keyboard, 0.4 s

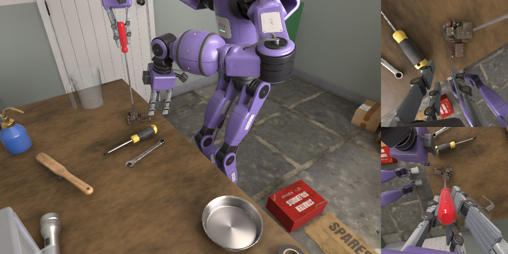R -231 294 897, 0 100 0, -98 0 -18, 18. L -124 527 829, -19 97 12, -31 -18 93, 31. Camera 612, 0 60 80, 100 0 0

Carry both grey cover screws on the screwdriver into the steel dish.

R> r18 w7 k2 e2 l1 x18 L> d1 r7 s6 i9 q36 l5
